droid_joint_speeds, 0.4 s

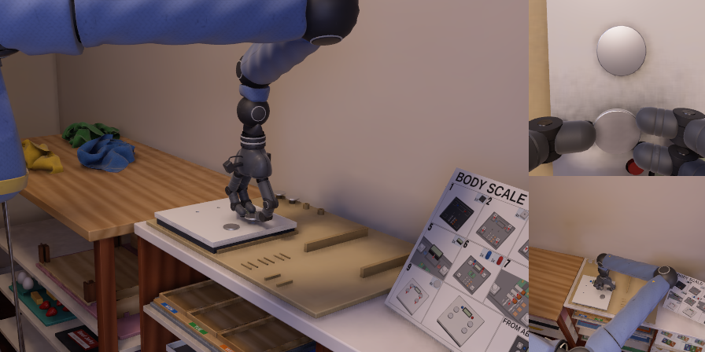R joints 94 32 -112 107 -68 -4 74, 716 -118 58, 4 3 -100, -1 100 3, 29, tips 0 -28 159, 15 24 161, -15 24 160. Torso joints 801. Base. Camera -241 -1405 588, 59 77 -26, 80 -61 2

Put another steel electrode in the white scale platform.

[-0.03, 0.00, -0.01, -0.01, 0.02, -0.03, -0.01, 0.81, 0.000, -0.020, 0.007, 0.000, 0.016, 0.005, 0.000, 0.016, 0.005, 0.000, 0.000, 0.000, 0.000]
